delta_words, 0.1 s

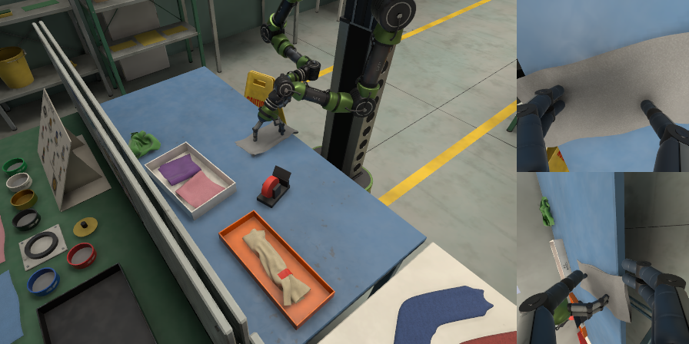R 57 876 1311, -64 62 -46, 50 79 36, 55, tips 0 -37 145, 12 35 147, -12 35 147. L 16 927 1124, 0 100 0, -93 0 -38, 109, tips 0 64 145, 12 -62 147, -12 -62 147. Base. Camera 944, -2 72 69, 100 3 0

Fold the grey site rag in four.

R right 0 open 1t500500500i500500500m500500500 L right 4 down 2 away 2 cw 5 close 1t500499500i500499500m500500500 B500500500
